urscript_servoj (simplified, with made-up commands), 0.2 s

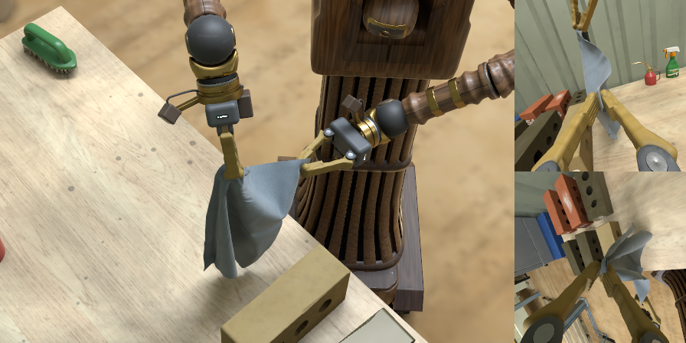R joints 139 30 40 60 -42 -64 -85, 644 -298 396, 49 18 -86, -86 -9 -51, 2. L joints 106 3 56 99 -28 50 -39, 527 -181 250, 62 -78 6, -78 -62 0, 2. Torso joints 461. Camera 1375 -229 1422, -58 -2 -82, -5 100 1
right: servoj([2.4280, 0.5253, 0.7038, 1.0490, -0.7417, -1.1204, -1.4824])
right: rq_move(250)
left: servoj([1.8586, 0.0538, 0.9812, 1.7274, -0.4926, 0.8766, -0.6822])
left: rq_move(251)
set_torso([0.461])

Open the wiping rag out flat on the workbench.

right: servoj([2.3874, 0.5083, 0.7010, 1.0473, -0.8120, -1.0489, -1.6355])
right: rq_move(255)
left: servoj([2.0009, 0.0693, 0.9564, 1.7561, -0.3178, 0.7209, -0.6893])
left: rq_move(255)
